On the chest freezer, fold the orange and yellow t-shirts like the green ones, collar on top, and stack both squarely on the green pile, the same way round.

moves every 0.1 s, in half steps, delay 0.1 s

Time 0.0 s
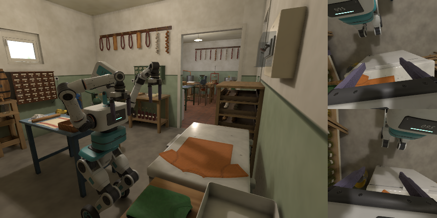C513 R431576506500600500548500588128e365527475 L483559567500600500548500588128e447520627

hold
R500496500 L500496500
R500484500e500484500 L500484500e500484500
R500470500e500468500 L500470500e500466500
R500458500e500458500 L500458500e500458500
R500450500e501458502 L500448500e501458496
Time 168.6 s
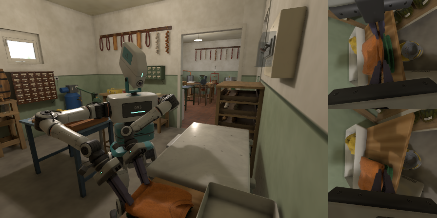C513 R469623379562571466436571530007e361557434 L480622404541565436436571531007e510546484

R505496497500500500511 L504496499500500500511
R507492496500500500517 L507492496500500500517
R507492496 L507492496
R507494498500500500523 L507494498500500500523
R507494498 L505494497
R505494497500500500506 L505494497500500500506
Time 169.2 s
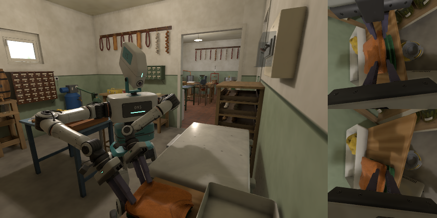C513 R470621378562571467436571530030e362556433 L482620403541565436436571531030e511545484

R505494497 L505494497
R502494499 L502494499
R491494504501500502500 L490494506501500502500
R478494511503500505500 L478494511502500507500
R476492512502500507500 L476492512502500507500
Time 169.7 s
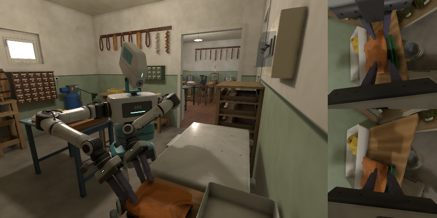C513 R470620378562571467435570531036e363555433 L482619403540565436436570531036e512544484

R478492513504500507503 L478492511502500507503
R478492511504500507500 L478492511504500507500
R479488509502500507500 L480490511504500507500
R481488509502500507500 L482488512502500507500
R483488510504500507500 L485488510503500505500
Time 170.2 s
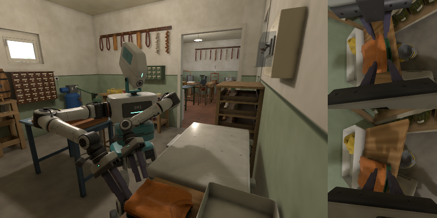C513 R463617381556577469431564533039e358553435 L475616407535570438430564533039e512542485

R485488508504500507500 L485488508505500505500
R486488506504500507500 L487486509504500507500
R486486505504500507500 L490484508502500507500
R488484505502500507500 L492486508502500507500
R493486504501498504500 L494488507503498505500
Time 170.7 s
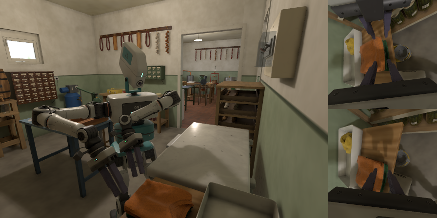C513 R459614383551581472427559535039e358551436 L472612409531574440427559535039e513540486

R495488503501496502500 L498488506503496505500
R494484500503494505500 L501482511504494507500
R491478504502492507500 L504472516504490509500
R488472505502490509500e506480502 L508466523505488512500
R484468504503488511500 L510466530507488512500
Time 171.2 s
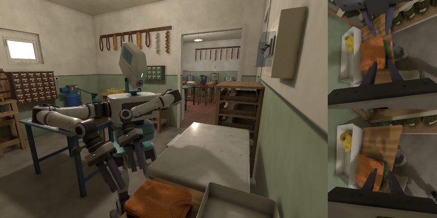C513 R457609384549584475423554532039e358549436 L472607412529578444422553533039e515538487

R482468503503488511500 L515470535507486512500
R481472501503488511500 L520472539507486512500
R479474500505486512500 L523474546508486515500
R479474500503486511500 L527478551508486515500
R478476498503488511500 L531482554507486512500
